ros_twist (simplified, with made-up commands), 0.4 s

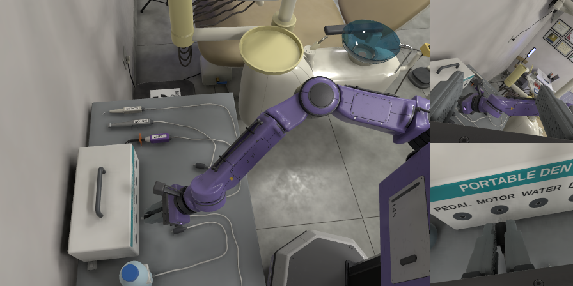R 706 46 62, 70 25 -67, 33 -94 0, 15. L 487 250 409, 65 -76 -7, -66 -61 44, 94. Camera 501 264 931, 9 -48 -87, -97 -22 2

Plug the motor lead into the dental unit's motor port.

right_twist: {linear: {x: 0.029, y: 0.008, z: 0.000}, angular: {x: 0.00, y: 0.00, z: 0.00}}
right_gripper: {position: 0.000}
left_twist: {linear: {x: 0.000, y: 0.000, z: 0.000}, angular: {x: 0.00, y: 0.00, z: 0.00}}
left_gripper: {position: 0.094}
